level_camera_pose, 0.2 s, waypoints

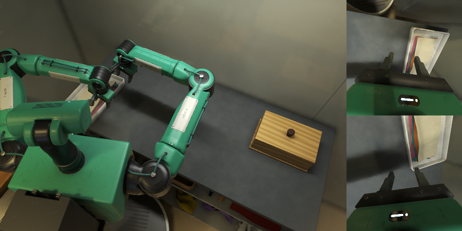R -257 978 874, -23 97 13, -84 -26 48, 59. L -345 978 717, -22 97 12, -84 -25 48, 59. Base. Camera 1132, -1 84 55, 100 1 0
R436745468477597513416474548059 L414744429478597512416475548059 B500500500

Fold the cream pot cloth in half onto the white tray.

done
